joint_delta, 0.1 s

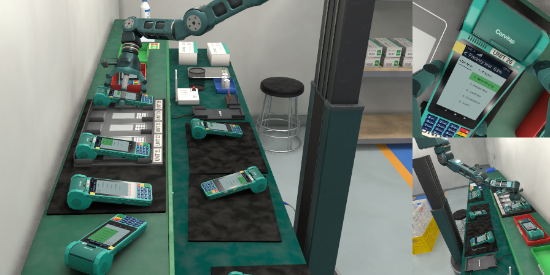R joints 29 51 34 41 -97 59, 595 -191 224, 18 2 -98, -2 -100 -3, 123, tips 0 -65 156, 62 36 152, -63 36 152. Torso joints 813. Base. Camera 459 1531 906, -9 -89 -44, -100 8 3

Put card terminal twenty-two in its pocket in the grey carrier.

R500495521502487510502t500495497i500500500m501500501 B500500500
